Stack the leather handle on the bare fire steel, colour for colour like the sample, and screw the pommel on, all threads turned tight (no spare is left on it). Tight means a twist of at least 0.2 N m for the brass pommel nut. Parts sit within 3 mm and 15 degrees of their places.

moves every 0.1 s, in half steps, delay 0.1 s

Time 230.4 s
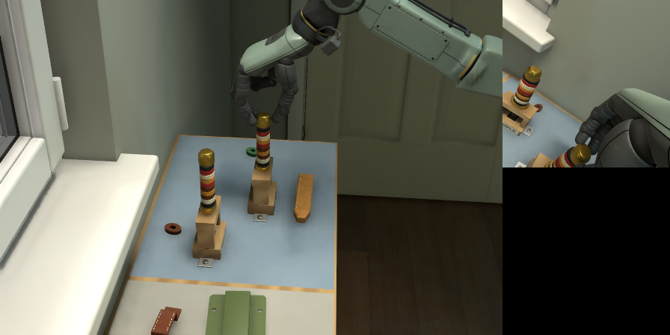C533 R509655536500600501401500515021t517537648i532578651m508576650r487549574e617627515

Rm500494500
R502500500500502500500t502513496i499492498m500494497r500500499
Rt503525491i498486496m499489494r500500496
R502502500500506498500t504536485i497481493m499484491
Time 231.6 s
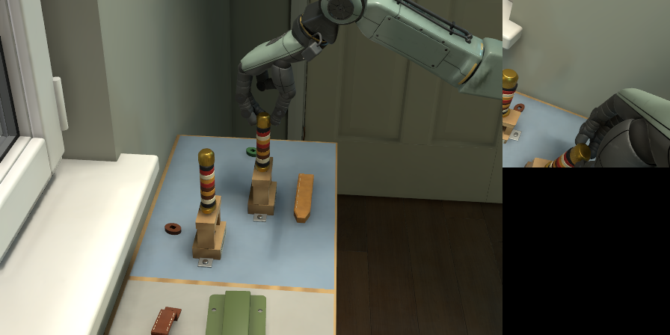C533 R509655536501600500412501548014t516541648i531576650m508571649r487549570e618627515

R500498500500540500500t509530488i497482494m499486494r500501498
R500498500500538500500t510532486i496480492m500486493r500502499
R500498500500536500500t511532486r500502499
R500498500502528500500t513532486i495480492m499486493
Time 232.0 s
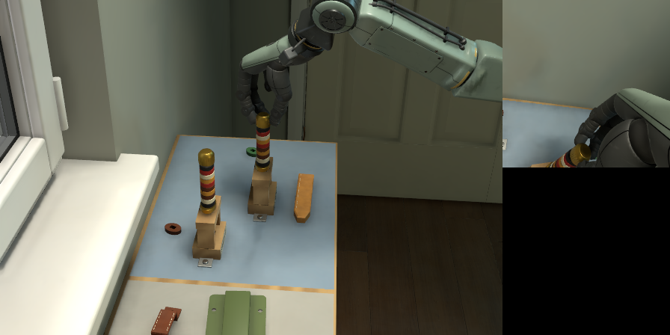C533 R509655536500600500429501571011t513543647i532575650m508570649r487551568e615627515

R500498500502514500500t514532486
R500498500500504500500t513532486i496476491m499489495
Rt513531486i496474490m500500501
hold
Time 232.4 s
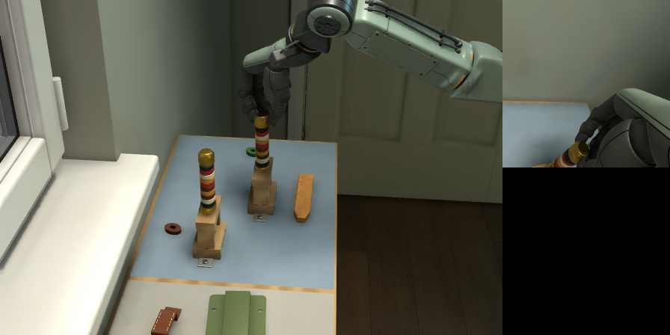C533 R509655536500600500437500577004t515545646i533578650m507559644r487552567e613627515

R494498499500498500500t507518494i496485496
R490496497500492500500t500502500i499499500m500499499
R487496496498486502500t500499500i500501500m500500499
R488498498498480502500m500501499
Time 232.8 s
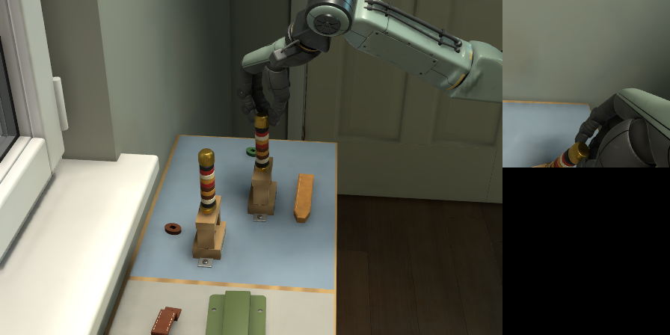C533 R509655536501600500434500575007t514543647i532578651m507560644r487552567e612627515

R490498497500468502500t501501499i500501500m500502500
R492498497500450502500t501501499m500503500
R494498497500440500500t501498499i500504500m500507501
R494496497500438500500t503493500i499506499m501520505r500498505
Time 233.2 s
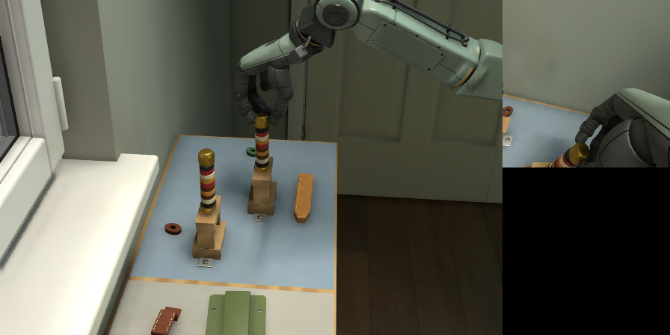C533 R508655536501600500416501554009t514541647i532580651m507558642r487552567e616627515

R493498495498436502500t505490501i499505499m502525507r500497508
R495500495498436502500t504493502i499501500m502526508r500497508
R498500500500438500500t502497501i500498500m501512504r500499506
R500500502500440500500t501501501i500499500m500501501r500499505
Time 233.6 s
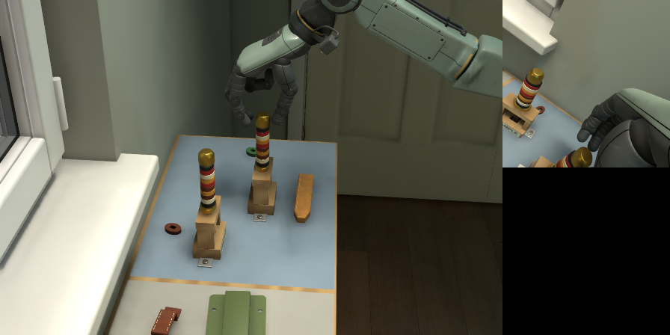C533 R507655535500600500400500509034t519532648i531585650m509586650r487549575e616627515

R500500502498450502500t500505500i500497500m500494499
R500500502498466500500i500495500m500493499r500500502
R500498502500484500500t500504500m500494499
Ri500495500m500495500
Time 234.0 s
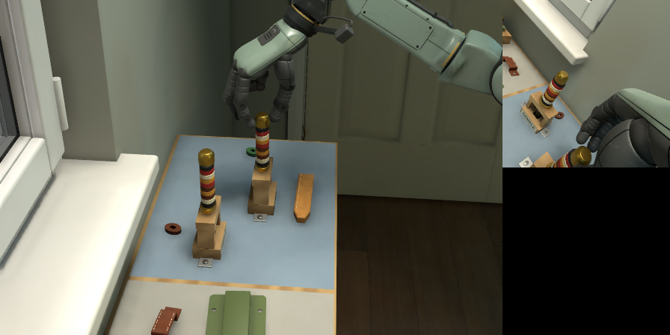C533 R507655536500600500403500476026t519535648i531580650m509581650r487548580e611627517

R500500498500502500500t500498500i500495500m500495500
R500500500500504500500t500497500i500495500m500496500
R500500500500508500500i500495500m500495500
R500500500500512500500i499495500m500495500
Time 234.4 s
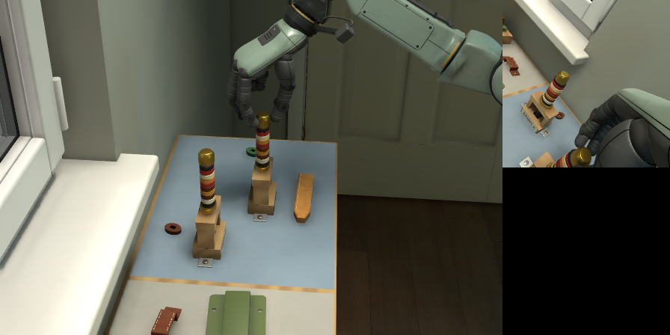C533 R507655536500600500402500478022t519534648i531575650m508575650r487548580e611627517

R500500500500522500500i499500500m500495500
R502500500500532500500i500499500m499500500
R502500498500536500500t502515497i499493498m499495498r500500498
R500500498500538500500t503529491i498485495m499489494r500500496
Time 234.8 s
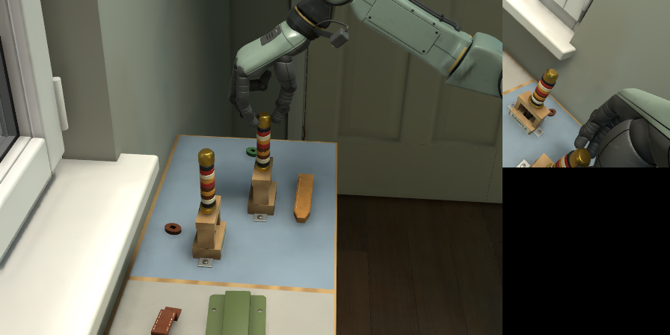C533 R507655536500600500400500497021t519533649i531573650m508572650r487548580e614627516

R500500500500538500500t504537485i497481492m499484491
R500500500500538500500t505535486m499484492r500500496
R500500500500538500500t507535486i496481492m499482491r500500497
R500498498500538500500i495481493r500500497
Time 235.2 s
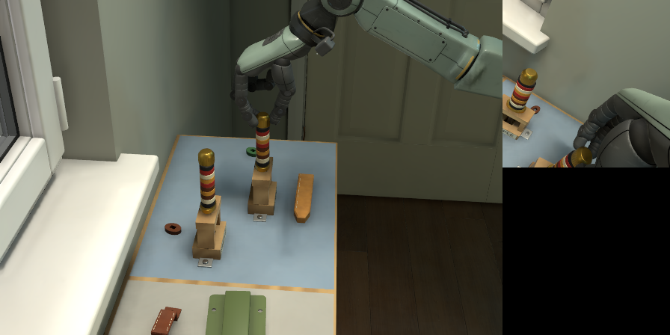C533 R507655536500600499403500526014t515538647i532570649m507572649r487548575e617627515

R500498498502536500500t510534487r500501497
R500498500502532500500
R500498500500520500500t514535486r500501497
hold
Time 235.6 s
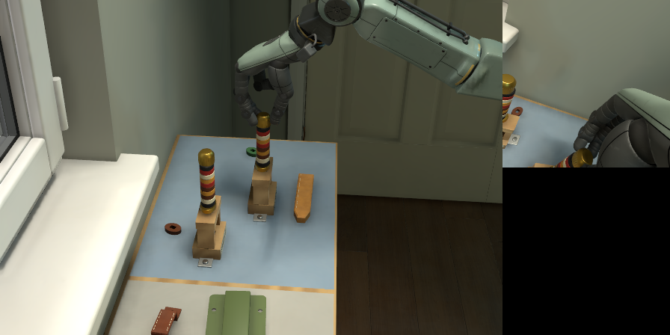C533 R507655535500600500413500549014t511538647i531569650m508572649r487549571e617627515

Rt517535486m499481491r500501497
hold
hold
Rt518535486r500501499
R502500502
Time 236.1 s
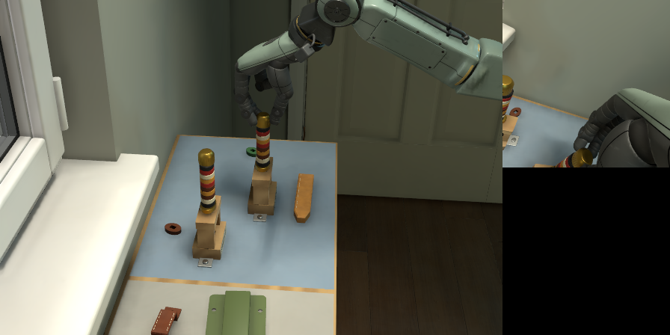C533 R507655535500600500413500550014t511538647i531569650m508572649r487551568e616627515

Rt519536485i496482492
hold
Rt520536485
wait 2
Rt511519495i498490496m500490496
R500500500500500500500t499500500i500499500m500500501
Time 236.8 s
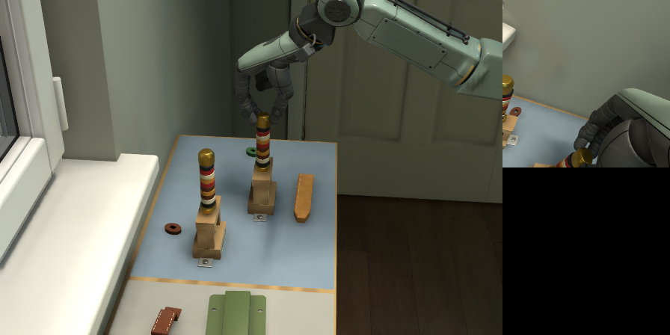C533 R507655536500600500413500549014t512538647i531570650m507571649r487551567e616627515

R500500500500496500500t500499500i499500500m500501500
R500500500500490500500i500501500
R500502500500470500500t501500499m500501499
R500500502500450500500t501500500i500501500m500501500
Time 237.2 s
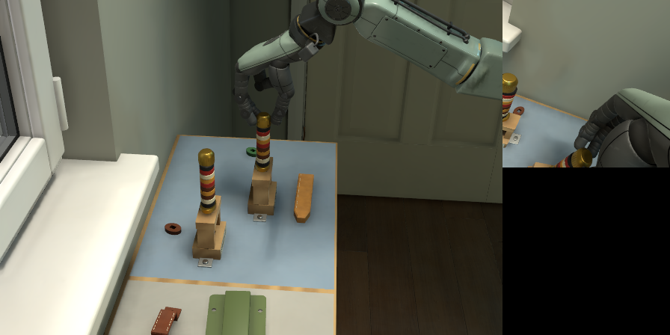C533 R507655536500600500409500543018t511535648i531572650m508573650r487551567e617627515

R502500502500448500500t508509499i499494498m500497499r500497512
R500500502500464500500t509524494i498487496m500490496r500497509
R500500500500482500500t509535488i497480493m500484493r500499503
Rt506535486i496479491
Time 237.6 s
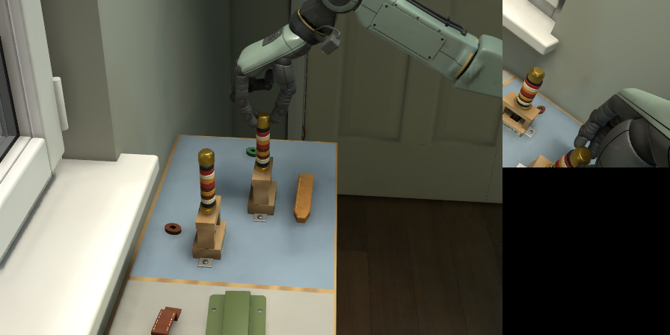C533 R508655536500600500401500512015t516538648i532573651m508570648r487548576e616627515

Rt505527491i496481493m499490496
R500500498498504500500t505529489i496480492r500501497
R500500498500506500500t505532488i496479492m499488495r500501497
R500500498500508500500t506535486i495478491m500487494r500501497
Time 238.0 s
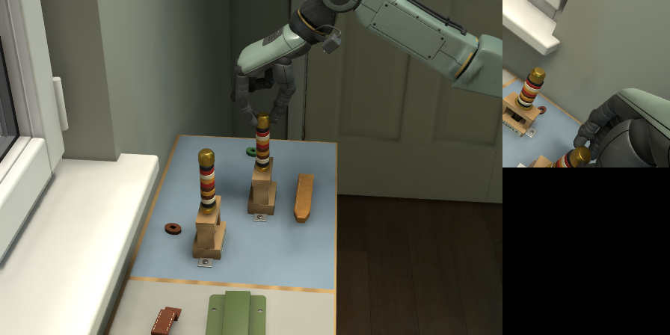C533 R508655536500600500401500512013t515539648i533573650m507569648r487550572e616627515

R500500498500512500500t506534486r500501497
R500500498500524500500
R500500498500534500500r500501498
R500500498500536500500
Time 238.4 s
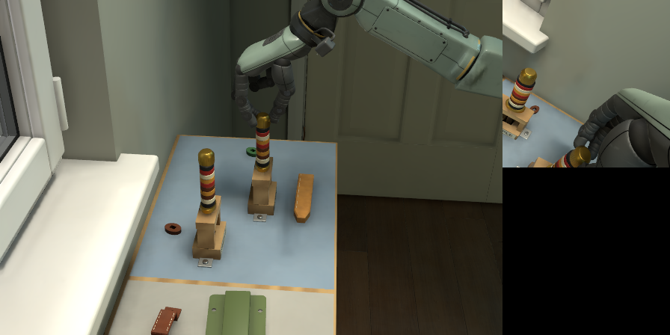C533 R507655536500600500404500526012t512539647i532572650m508570649r487551568e617627515

R500500498500536500500
R500500500500538498500
R500498500500540498500
R500498498500538500500t514533487i496481492m499485493
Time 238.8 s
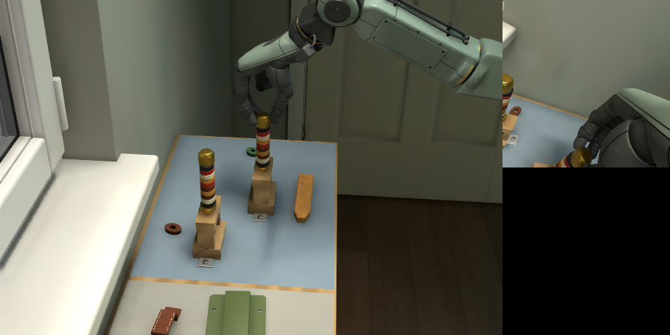C533 R507655536500600500415500552011t508540646i532570650m508571649r487551567e616627515

R500498498500538500500
R500498500500536500500
R500498498500530498500t518532488
R502498498500518498500
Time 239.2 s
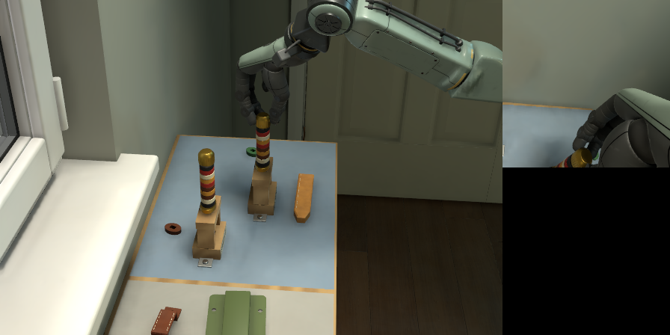C533 R507655536499600500432499574009t505541646i532568649m509570649r487551567e613627515

hold
Rt521531488m498485493
hold
Rt514521494i496489496m499490496
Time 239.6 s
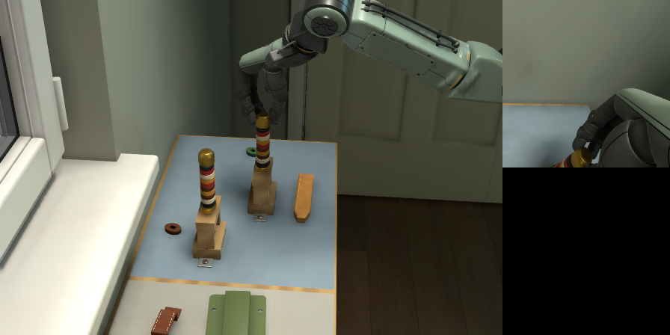C533 R508656536500600500436500577007t506542646i533568649m508570648r487551567e612627515

R500498498498496500500t503504499i499497499m501498499
R500498498498490500500t500499500i500500499m501501500
R500498498500482500500t500499500i500500499m501502500
R500498500500470500500t500499500
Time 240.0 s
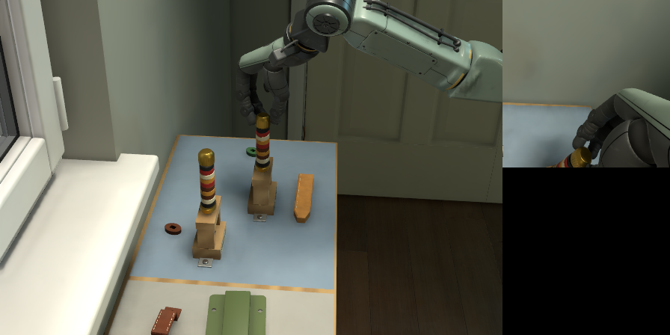C533 R508655536500600500432500573010t505541646i533570650m508571648r487551567e612627515

R500498500500456500500t500499500i499500500m501502500
R500498500500444500500t500496500i499502500m500504500
R502500500500438500500t506492502i499509500m500509501r500498504
R500500502500438500500t511492502i498510500m500510501r500497507
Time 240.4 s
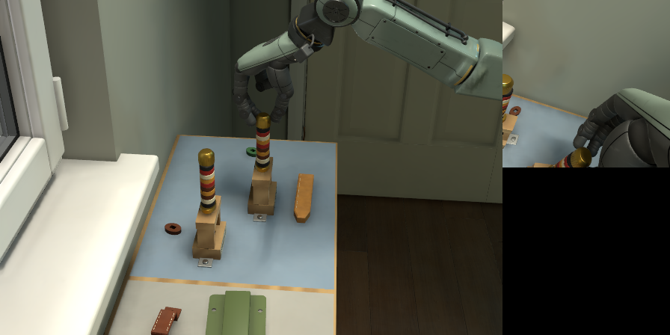C533 R507655536501600500410501545017t505538646i533573650m509575649r487551568e616627515

R500500502498440502500t511496502i499506500m500505501r500498509
R500500502498440502500t508499501m499500500r500499507
R500500502500440500500t505502501i499500500m499500500r500500506
R500498502500450500500t503505500i499496500m500497500
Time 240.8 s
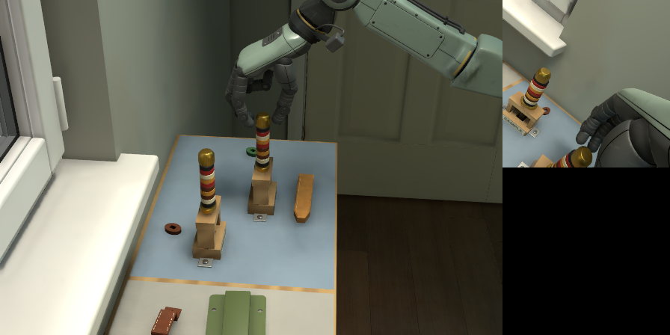C533 R508655536500600500400500499030t517532648i531580650m508581650r487548577e615627515

R500500502500462500500m500496500
R500500500500478500500t501504500i500496500
Rt500503500i500496500m500495500
R500500500500504498500t500498500i500496500m500496500
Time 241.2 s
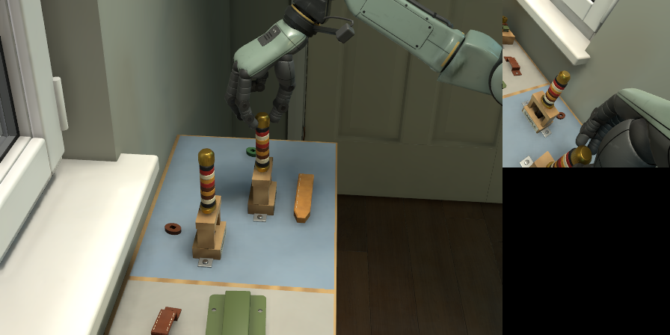C533 R508655536500600500403500475022t519536649i531577650m508577649r487549580e611627517

Ri500501500m500496500
R500500500500506500500m500495500
R500500500500512500500m500495500
R500500500500520500500t501504500i500498500m500499500
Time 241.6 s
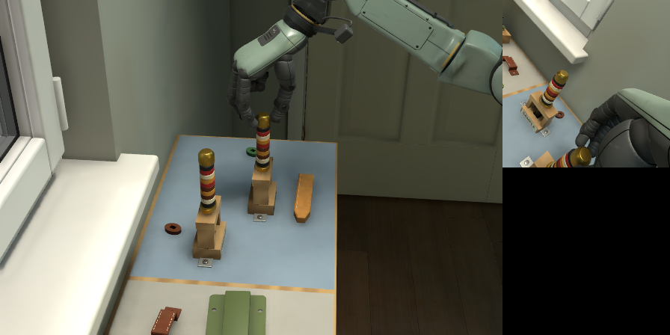C533 R507655536500600500402500480022t519534648i531577650m508572650r487549580e611627517

R502500500500530500500t501515496i499492498m500496497r500500497
R502500498500536500500t502518495i499491497m499495496r500500496
R500500498500538502500t502519494i499490497m499492496
R498498498500538502500t504521493i498489496m499490495r500500496
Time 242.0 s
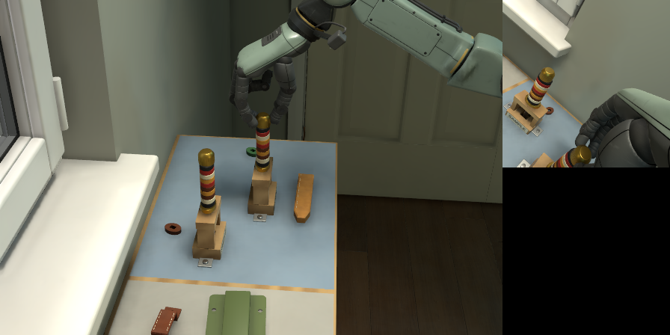C533 R508655536501600499400501503016t518538648i531575649m508572649r487549577e614627516

R500498498500538500500t506524492i498487496m500489495
R498498498502538500500t507527490i497485495m500487494r500500497
R498498498502538500500t509531488i497484494m500486493r500501497
R500498498500536500500t510532487i497484494m499485493r500501497
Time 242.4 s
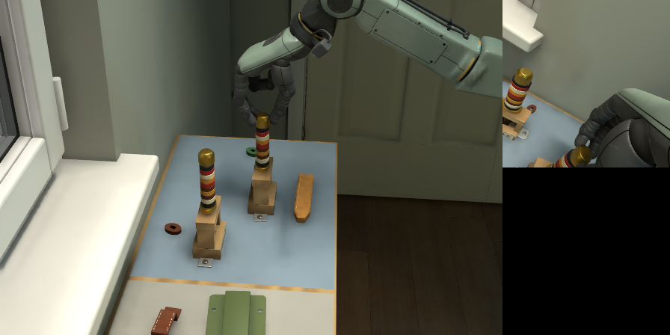C533 R508655536500600500405500532014t515539647i531573649m508571648r487549573e617627515

R500498498500534500500r500501497
R498498498500524500500t513532487r500501497
hold
Rt516532487r500501498
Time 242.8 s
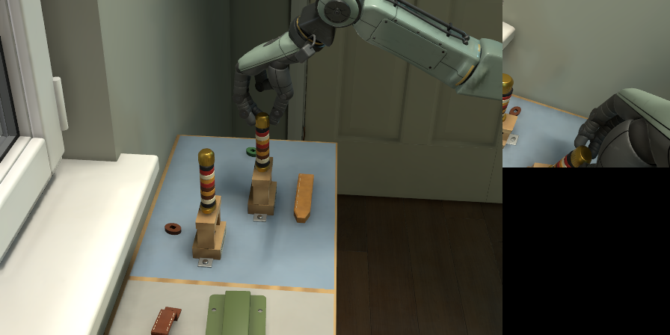C533 R508655536500600500413500550013t512540647i532572649m508571649r487550569e617627515

hold
Rt514528490i497487495m499487494r500501499
R500498498500500500500t506512497i498494498m500495498
R498498498500498500500t499499500i500499500m500502501r500499501
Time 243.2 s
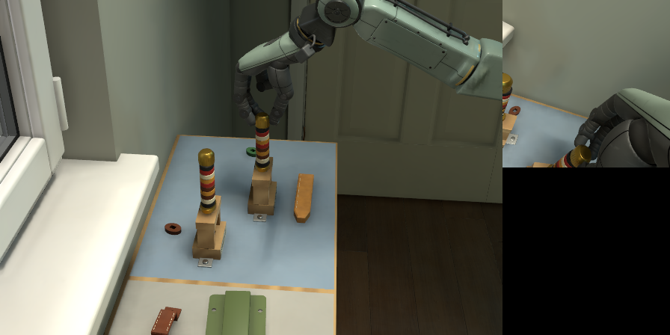C533 R508656536500600500413500550012t513540647i532573649m507569648r487551568e617627515

R498498498500494500500i500499500r500499501
R500498498500490500500t500499500i500500499m500502501
R500498500500474500500t500499500i500500499m500502500
R500500500500452500500t500498500i500502500m500504500
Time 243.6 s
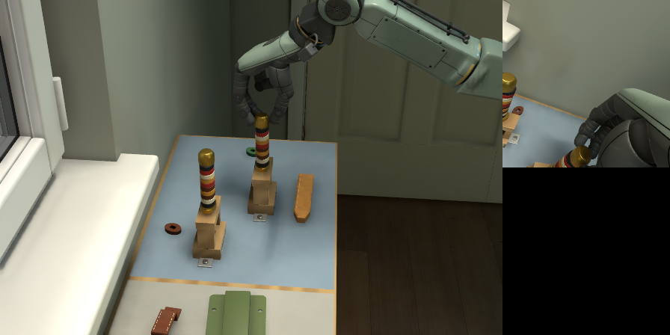C533 R507655536500600500410500544016t512538647i532575649m508571649r487550568e617627515

R502500500500444500500t508504500i498500500m501499499r500498511
R500500502500460500500t509519495i497493498m500491497r500498508
R498500500498480500500t509532489i497485496m499484494r500500503
Rt506535486i497482494m499484493r500500497
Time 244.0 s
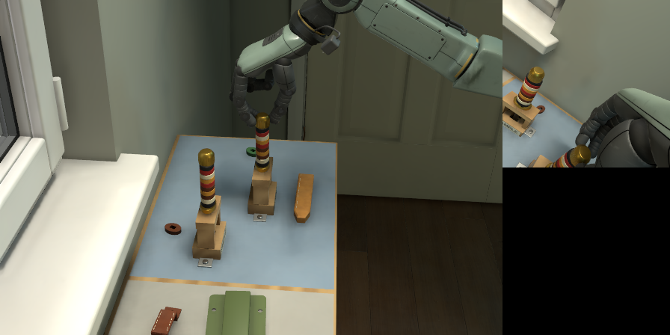C533 R508655536500600500401500512015t516539647i531576649m508571648r487548577e616627515

R500500498500500500500r500500497
R500500498500504500500r500501497
R500500498500504500500t505533486r500501497
R500500498500508500500r500501497
